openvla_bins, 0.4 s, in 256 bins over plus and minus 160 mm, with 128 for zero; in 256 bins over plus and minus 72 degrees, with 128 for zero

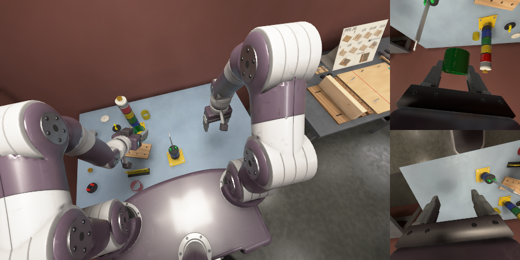R 87 -20 709, 0 49 87, -95 26 -14, 76. L -245 8 710, 12 -33 94, -99 -15 8, 57. Base. Camera 998, 0 -50 -87

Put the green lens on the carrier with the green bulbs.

128 128 128 128 128 128 205 196 107 119 127 130 133 126 128 128 128
